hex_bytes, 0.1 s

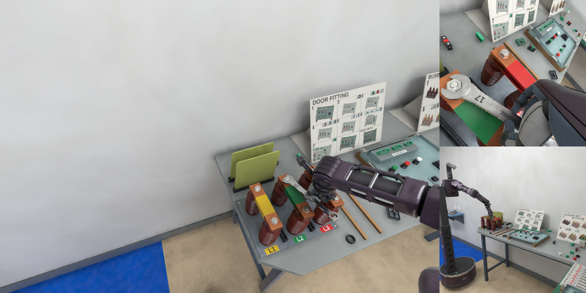R 290 639 337, -32 94 -11, 84 33 43, 5, tips 14 26 91, 15 49 90, 5 38 53, -9 36 48, -18 32 46. Base. Head -9 49. Camera 822, 0 75 66, 100 0 0

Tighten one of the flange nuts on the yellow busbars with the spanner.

7E58097F5800800800FFF800800800800800800800800800800800800800800800800800800800800
